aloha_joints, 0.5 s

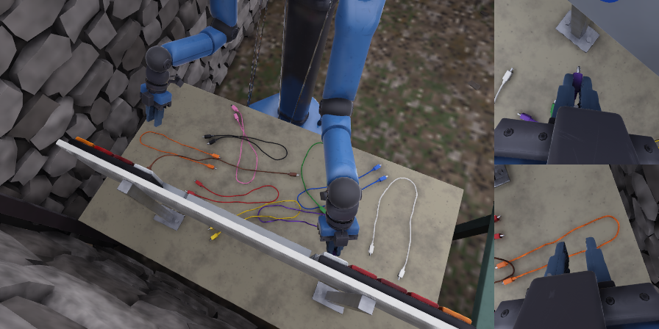R joints 1 0 119 1 -87 -1, 530 -219 155, 53 0 -85, 0 -100 0, 26. L joints 29 18 99 -5 -88 8, 555 499 165, 38 30 -87, 62 -79 -1, 11. Torso joints 683. Base. Camera 743 393 1042, -27 -26 -93, -59 81 -5
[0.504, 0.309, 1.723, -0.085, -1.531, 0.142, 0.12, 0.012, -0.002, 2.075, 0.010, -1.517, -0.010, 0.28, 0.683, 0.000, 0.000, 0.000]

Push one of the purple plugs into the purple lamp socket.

[0.562, 0.432, 1.883, 0.167, -1.818, -0.262, 0.00, 0.012, -0.001, 2.075, 0.009, -1.518, -0.010, 0.28, 0.683, 0.000, 0.000, 0.000]
